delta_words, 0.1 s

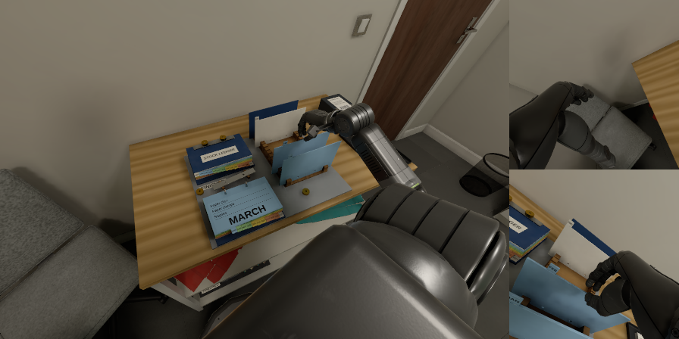R 178 482 559, -10 97 22, -39 -24 89, 7, tips 14 35 124, 23 58 125, 6 58 125, -10 40 66, -22 39 59. L -465 222 235, 0 100 0, 62 0 -79, 96, tips 15 12 123, 21 -106 124, 4 -106 125, -13 -107 122, -28 -104 102. Base. Head -38 50. Camera 663, 0 77 64, 100 0 0

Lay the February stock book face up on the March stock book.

R down 14 near 1t500500500i500499500r500500500l501500499 L right 0 tipaway 0 B500500500
